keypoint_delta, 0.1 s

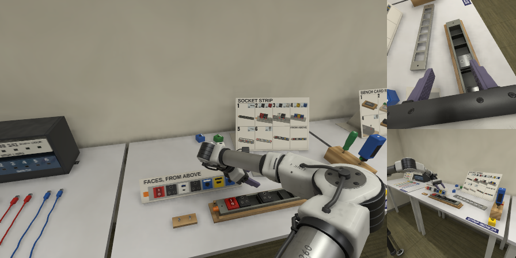R 226 521 489, 79 61 11, 14 -1 -99, 68. Base. Camera 646, 0 53 85, 100 0 0

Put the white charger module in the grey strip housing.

R500500500 B503499500
